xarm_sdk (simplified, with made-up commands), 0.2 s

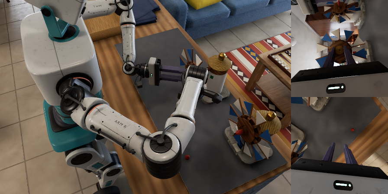R 410 -301 978, 1 0 -100, -87 -50 -1, 38. L 507 -116 1011, 82 -58 5, 0 -9 -100, 34. Base. Camera 78 -693 1770, 23 56 -79, 92 -38 -1
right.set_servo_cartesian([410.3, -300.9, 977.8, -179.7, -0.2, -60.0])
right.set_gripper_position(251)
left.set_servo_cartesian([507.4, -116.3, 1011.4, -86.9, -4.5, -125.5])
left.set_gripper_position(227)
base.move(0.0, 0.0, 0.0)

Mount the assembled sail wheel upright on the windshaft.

right.set_servo_cartesian([410.3, -301.1, 978.2, -179.7, -0.3, -60.0])
left.set_servo_cartesian([520.5, -115.2, 1011.6, -86.9, -4.4, -125.6])
left.set_gripper_position(162)
base.move(0.1, 0.0, 0.0)
